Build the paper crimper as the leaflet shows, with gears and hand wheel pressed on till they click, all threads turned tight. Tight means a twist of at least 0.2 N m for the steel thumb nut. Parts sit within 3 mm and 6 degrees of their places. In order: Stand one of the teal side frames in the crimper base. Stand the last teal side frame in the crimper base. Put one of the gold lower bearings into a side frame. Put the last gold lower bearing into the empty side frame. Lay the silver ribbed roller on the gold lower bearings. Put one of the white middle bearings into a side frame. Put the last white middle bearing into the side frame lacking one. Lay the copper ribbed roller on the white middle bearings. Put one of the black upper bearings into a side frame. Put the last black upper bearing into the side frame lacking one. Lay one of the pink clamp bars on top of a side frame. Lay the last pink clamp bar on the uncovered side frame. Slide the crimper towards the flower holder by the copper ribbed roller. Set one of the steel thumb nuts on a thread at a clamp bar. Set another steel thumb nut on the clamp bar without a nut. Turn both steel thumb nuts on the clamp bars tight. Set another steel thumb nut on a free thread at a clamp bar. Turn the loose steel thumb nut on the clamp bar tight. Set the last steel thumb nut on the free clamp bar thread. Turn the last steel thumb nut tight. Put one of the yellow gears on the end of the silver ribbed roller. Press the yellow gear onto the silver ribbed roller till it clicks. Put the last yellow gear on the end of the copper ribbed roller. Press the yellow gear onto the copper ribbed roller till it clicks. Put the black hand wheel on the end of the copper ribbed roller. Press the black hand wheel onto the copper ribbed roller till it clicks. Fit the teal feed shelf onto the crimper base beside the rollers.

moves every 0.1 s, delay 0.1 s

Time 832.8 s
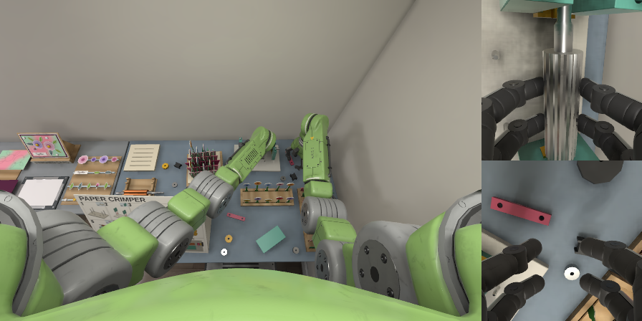C562 R560699354500600500556500417032t518476647i518524646m482524646r482476646e551633277 L518708376501591540502460591023t518519646i518480646m482480646r482519646e478624290 E500562

L498501500
L497504501
L497505501500499500500
L497505500
L498504500
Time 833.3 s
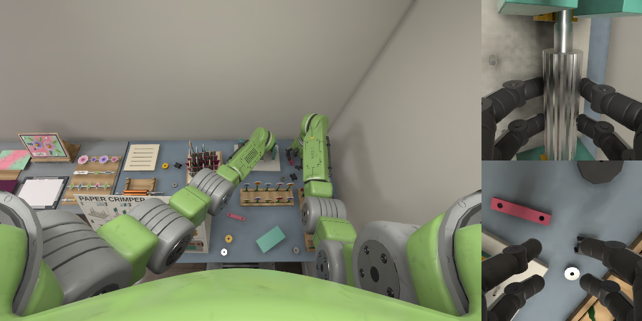C562 R560699354500600500556500417032t518476647i518524646m482524646r482476646e551633277 L517711377500591540501460591023t518519646i518480646m482480646r482519646e478623291 E500562

L499505499
L499502499
hold
L499499499
Lm500524490r500474488
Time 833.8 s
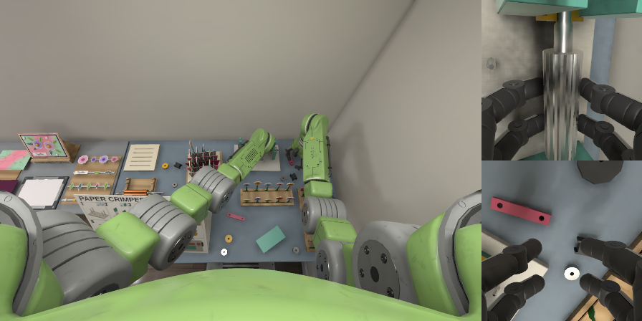C562 R560699354500600500556500417032t518476647i518524646m482524646r482476646e551633277 L517713377500591540501460591023t518519646i518480646m482480646r482519646e479623292 E500562

hold
R501495496r500501500 Lt500491497i500513496m500513496r500486495
R503489490 Lt500501500i500501500m500501500r500500501
R506481483 Li500499500m500499500r500501500
R509473477499500500500 L499500498t500502500i500499500m500499500r500502500
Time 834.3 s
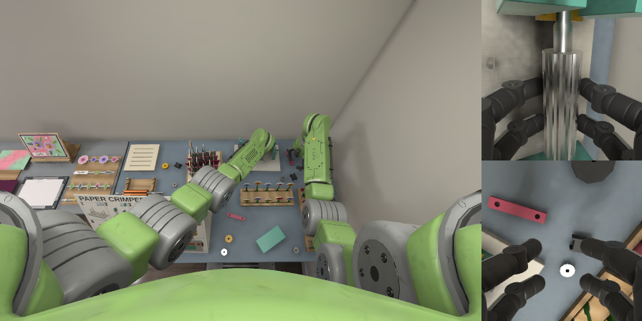C562 R561696352500600500556500417032t518476647i518524646m482524646r482476646e551633276 L517713377500592540501460592025t518521646i518479647m482479646r482520647e479623292 E500562

R512470476 L499495499t500502500i500499500m500499500
R512472478500500500500 L499485499t500502500i500498500m500498500r500502500
R510478483 L498477494501495500500t500506500i500493500m500494500r500506500
R506484488 L498474485501486499500i500494499m500494499
R504490492 L494474472502474498500m500495500r500505500
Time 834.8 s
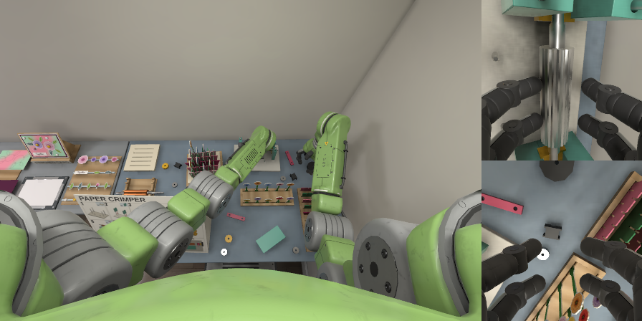C562 R567683342500600501556501417032t518476647i518524646m482524646r482477646e551632267 L517706375498591541496459591036t518526646i518474647m482474647r482525647e478624290 E500562

L488472461505462498500i500498500m500498500
L481472456508454498500
L475472458511451496500i500501500
L471474461513450494500i500501500
L467478464514451492500
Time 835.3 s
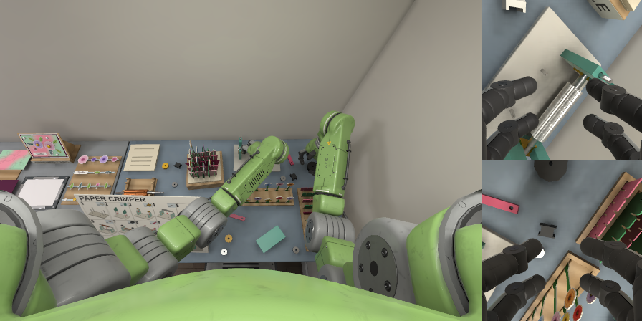C562 R568681341499600500556500417032t518476647i518524646m482524646r482477646e552631266 L506691354471586542429451551041t518528646i518471646m482471646r482528647e472632271 E500562

L464482467514452490500e485503481
L462487468514452488500
L462493467514452486500
L462500465513453485500
L463507462512453484500
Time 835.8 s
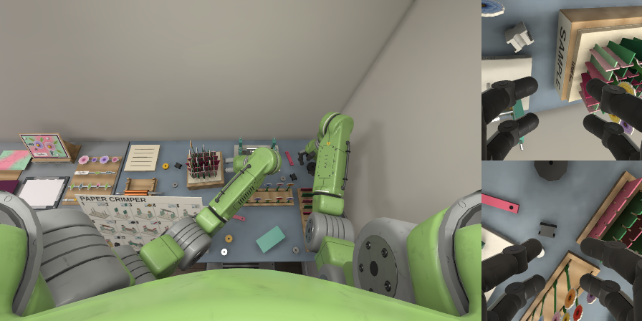C562 R568682341499600500556500417032t518476647i518524646m482524646r482477646e552631266 L487686337459585532411470467041t518528646i518471646m482471646r482529647e461636259 E500562

L465516458510453483500
R499499499 L469525456508455484500
L476531457506460487500
L484534464505468491500
L491534475503477495500
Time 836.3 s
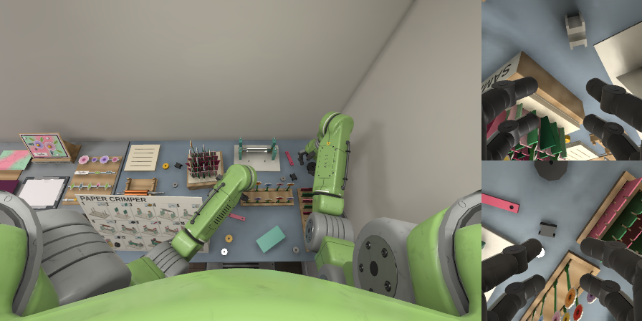C562 R568682341500600500556500417032t518476647i518524646m482524646r482477646e552632267 L474699316464592516454498411041t518528646i518471646m482471646r482529647e448641245 E500562

L496528486502487497500
L499520494501495498500
L500512498
L500505499500500500500
hold
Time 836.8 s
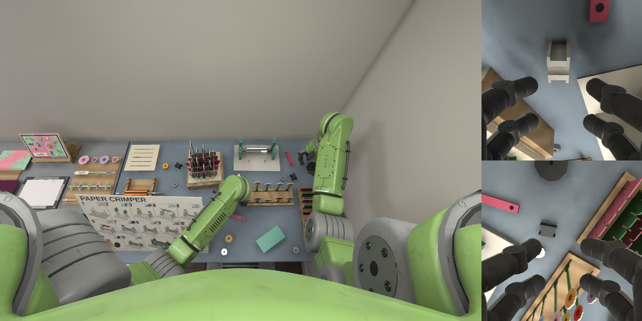C562 R568682341500600500556500417032t518476647i518524646m482524646r482477646e552631266 L473709312465593513465500406040t518528646i518471646m482471646r482529647e447643243 E500562

hold
hold
L499500500
R499500499 L498501500
hold
hold
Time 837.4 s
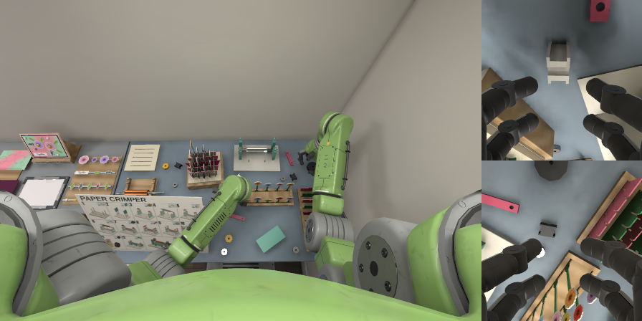C562 R568683341500600500556500417032t518476647i518524646m482524646r482477646e552632266 L472710312465593513465500406040t518528646i518471646m482471646r482529647e447643243 E500562

hold
L501504501500499500500t500496500i500505500m500505500r500495500
L501508503
R499499499 L501513502t500496500
L500516500t500492498i500511497m500511497r500488497
L500514499t500499500i500501500m500501500r500499500
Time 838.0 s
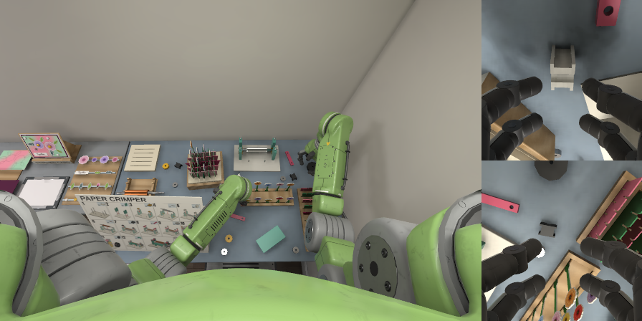C562 R568682341500600500556500417032t518476647i518524646m482524646r482477646e552632266 L473714313464593513466500406031t518524646i518476646m482476646r482524647e448643245 E500562

L499510498
L500505499
hold
hold
hold
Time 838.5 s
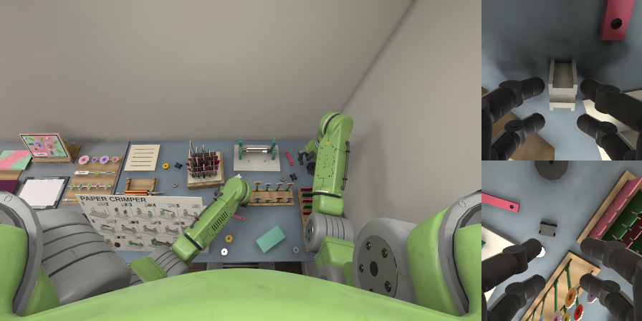C562 R568682341500600500556500417032t518476647i518524646m482524646r482477646e552632266 L473718313464593513466500406030t518523646i518477646m482477646r482523646e449644246 E500562

Lt500490500i500510500
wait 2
Lt500495500i500507500
Lt500492499i500511498
Lt500490498i500513497
Lt500488497i500515496
